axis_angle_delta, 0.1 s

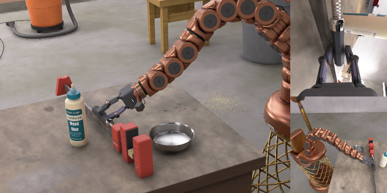R 807 194 65, 85 24 -47, 43 20 88, 34. Camera 631 1598 812, 2 -90 -44, -100 0 -4

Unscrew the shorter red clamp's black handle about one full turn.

position: -0.2 -0.1 0.0; rotation: -0.20 0.80 -0.57 0.5; gripper: 2.5
